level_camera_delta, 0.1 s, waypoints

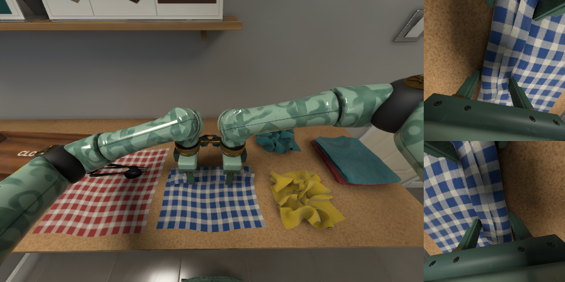R 55 428 262, -1 100 -4, 1 4 100, 58. L -67 428 265, 0 100 -3, -1 -3 -100, 61. Base. Head 0 46. Camera 1265, 0 72 70, 100 0 0

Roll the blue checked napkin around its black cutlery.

R500500500500499500496 L500500500500500501495 B499499500 E501497
